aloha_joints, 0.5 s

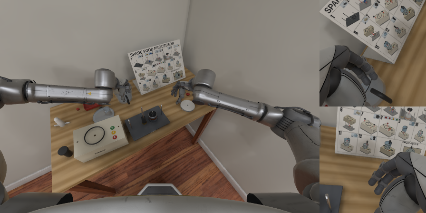R joints 44 47 -57 118 40 -66 73, 612 -92 153, -13 31 -94, 98 15 -8, 52, tips 13 17 134, 25 90 135, 6 81 135, -11 43 71. L joints 65 62 -88 118 32 -60 86, 637 202 151, 0 1 -100, -100 9 0, 58, tips 13 -14 134, 26 -88 136, 7 -88 136, -11 -43 71. Torso joints 833. Base. Head 0 52. Camera 132 0 684, 62 0 -79, 0 -100 0
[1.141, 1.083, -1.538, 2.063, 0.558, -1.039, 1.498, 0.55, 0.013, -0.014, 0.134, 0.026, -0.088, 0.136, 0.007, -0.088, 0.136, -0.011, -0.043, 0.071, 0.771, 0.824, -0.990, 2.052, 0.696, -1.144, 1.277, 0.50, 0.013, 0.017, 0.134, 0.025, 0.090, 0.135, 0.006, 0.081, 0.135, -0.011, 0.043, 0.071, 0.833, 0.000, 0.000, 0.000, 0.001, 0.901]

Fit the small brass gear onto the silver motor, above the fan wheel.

[1.140, 1.082, -1.538, 2.062, 0.557, -1.039, 1.498, 0.56, 0.012, -0.014, 0.134, 0.026, -0.088, 0.136, 0.007, -0.088, 0.136, -0.011, -0.044, 0.071, 0.724, 0.935, -0.968, 1.934, 0.653, -1.119, 1.252, 0.32, 0.015, 0.026, 0.134, 0.025, 0.074, 0.135, 0.006, 0.074, 0.135, -0.011, 0.043, 0.071, 0.833, 0.000, 0.000, 0.000, 0.001, 0.901]
